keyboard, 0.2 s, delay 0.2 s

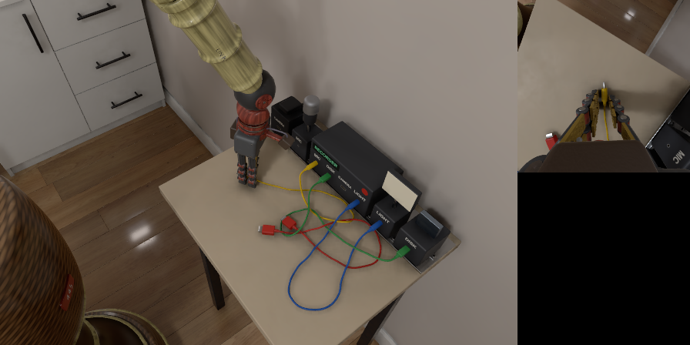R -30 806 640, -6 100 3, 38 -1 92, 20. Camera 828, -1 78 63, 100 1 0

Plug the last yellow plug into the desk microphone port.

> x20
